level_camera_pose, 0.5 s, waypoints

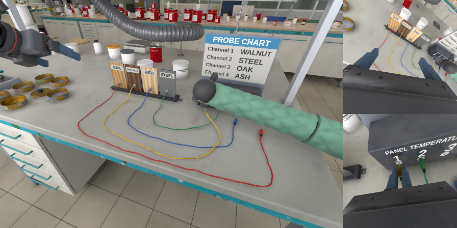R 172 423 678, 25 65 72, 95 0 -33, 11. L -338 163 497, 24 59 77, 97 -22 -13, 110. Camera 1377, 0 59 80, 100 0 0
R543606420525565572595500467011 L416541374524559577597478487110

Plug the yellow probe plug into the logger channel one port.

R544606422525565572595500467000
